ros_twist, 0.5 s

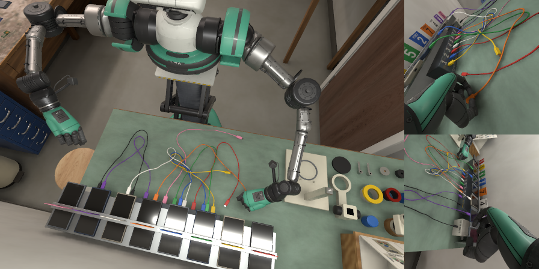R 483 -287 234, 35 -16 -92, 42 91 1, 15, tips 17 26 106, 18 68 108, 6 43 74, -10 40 66, -22 39 60. L 525 379 -4, 9 -1 -100, -34 94 -4, 0, tips 18 -35 105, 19 -57 108, 7 -44 65, -10 -41 57, -22 -41 52. Base. Camera 672 218 909, -41 -9 -91, -20 98 0

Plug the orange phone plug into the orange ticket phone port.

right_twist: {linear: {x: 0.000, y: 0.000, z: 0.000}, angular: {x: 0.00, y: 0.00, z: 0.00}}
right_gripper: {position: 0.015}
right_thumb: {thumb_x: 0.000, thumb_y: 0.000, thumb_z: 0.000}
right_index: {index_x: 0.000, index_y: 0.000, index_z: 0.000}
right_middle: {middle_x: 0.000, middle_y: 0.000, middle_z: 0.000}
right_ring: {ring_x: 0.000, ring_y: 0.000, ring_z: 0.000}
right_little: {little_x: 0.000, little_y: 0.000, little_z: 0.000}
left_twist: {linear: {x: -0.017, y: -0.013, z: 0.122}, angular: {x: 0.02, y: 0.00, z: -0.05}}
left_gripper: {position: 0.000}
left_thumb: {thumb_x: 0.000, thumb_y: 0.000, thumb_z: 0.000}
left_index: {index_x: 0.000, index_y: 0.000, index_z: 0.000}
left_middle: {middle_x: 0.000, middle_y: -0.002, middle_z: -0.003}
left_ring: {ring_x: 0.000, ring_y: -0.003, ring_z: -0.002}
left_little: {little_x: 0.000, little_y: 0.000, little_z: 0.000}
cmd_vel: {linear: {x: 0.000, y: 0.000}, angular: {z: 0.000}}
